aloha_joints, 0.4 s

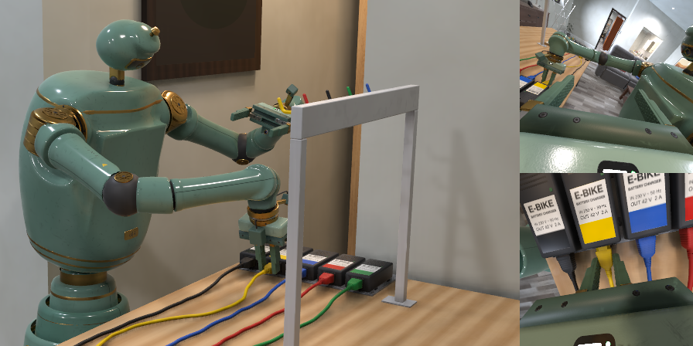R joints 83 23 -68 71 -134 104 -76, 614 -109 31, 1 25 -97, 100 -5 -1, 23. L joints 44 59 -12 118 -59 78 -59, 418 176 306, -7 -100 -7, -96 5 26, 110. Torso joints 227. Camera 1444 -1795 611, -45 87 -19, 89 46 3
[0.771, 1.025, -0.202, 2.058, -1.024, 1.361, -1.035, 1.00, 1.451, 0.401, -1.192, 1.239, -2.339, 1.810, -1.327, 0.21, 0.227]

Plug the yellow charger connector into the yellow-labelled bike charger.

[0.759, 1.030, -0.193, 2.053, -1.019, 1.367, -1.047, 1.00, 1.441, 0.374, -1.180, 1.236, -2.336, 1.788, -1.301, 0.00, 0.227]
